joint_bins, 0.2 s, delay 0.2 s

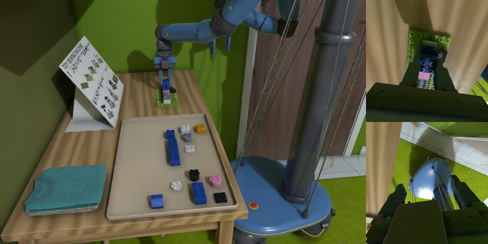R joints 12 -15 127 0 -112 27, 326 -266 158, 0 1 -100, -63 -78 0, 94. L joints -28 32 49 0 -82 135, 554 -33 66, 1 0 -100, -95 -30 -1, 30. Torso joints 748. Base. Camera 194 1153 574, 20 -84 -51, -98 -22 -2

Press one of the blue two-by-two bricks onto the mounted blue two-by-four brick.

128 128 128 128 128 128 255 128 129 126 128 129 128 2 128 128 128 128
